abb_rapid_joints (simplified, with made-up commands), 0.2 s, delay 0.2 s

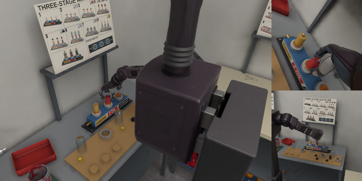R joints 34 50 -46 67 73 -39 -19, 543 -333 113, 0 0 -100, 94 34 0, 40, tips 12 13 104, 20 65 106, 5 65 105, -8 34 51, -18 33 46. Torso joints 851. Base. Camera -91 410 852, 42 -70 -58, -85 -53 2
MoveAbsJ [34.4,50.0,-46.4,67.4,72.7,-38.9,-18.7], v10, fine, tool0;
g_MoveTo 39.7;
Set_thumb [12.2,12.9,104.4];
Set_index [20.0,65.1,105.7];
Set_middle [5.1,65.3,105.4];
Set_ring [-8.4,34.0,51.4];
Set_little [-18.5,33.4,46.0];
Set_torso [850.5];
Set_base [0.0,0.0,0.0];

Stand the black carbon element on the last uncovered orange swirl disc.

MoveAbsJ [34.4,50.3,-46.4,68.0,72.4,-39.2,-18.1], v20, fine, tool0;
g_MoveTo 40.0;
Set_thumb [13.1,13.2,104.5];
Set_index [20.0,65.2,105.7];
Set_middle [5.0,65.9,105.3];
Set_ring [-8.3,34.0,55.5];
Set_little [-18.0,32.9,49.8];
Set_base [0.1,0.0,0.0];
